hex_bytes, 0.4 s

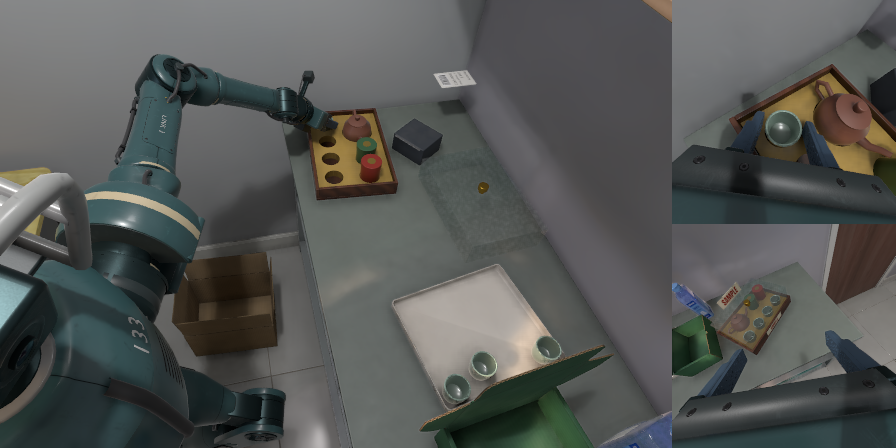R 106 546 -247, 77 63 -3, -4 -1 -100, 110. L -12 774 959, 45 68 58, 79 0 -61, 54. Base. Camera 1479, 2 79 61, 100 -2 0

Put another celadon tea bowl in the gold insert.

80080080080080080000088D80676D80080080081E800800800
